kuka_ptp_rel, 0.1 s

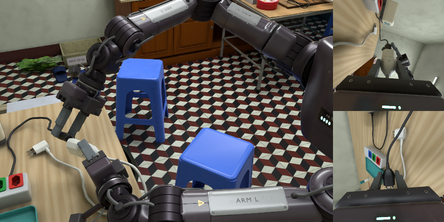R joints -52 126 49 81 -40 13 19, 703 -352 111, 66 19 -73, -70 -19 -69, 36. L joints 81 -11 -82 22 -16 53 -11, 677 -243 122, 5 -100 -3, 22 -2 98, 44. Torso joints 526. Camera 804 338 655, -40 -70 -59, -87 49 0

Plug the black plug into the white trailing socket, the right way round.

R: PTP_REL {A1 -0.69, A2 -0.34, A3 0.30, A4 -0.01, A5 2.42, A6 -0.07, A7 -0.55}
R: GRIP(26.2)
L: PTP_REL {A1 -0.95, A2 1.12, A3 2.63, A4 1.96, A5 -1.22, A6 -1.20, A7 1.73}
L: GRIP(34.2)
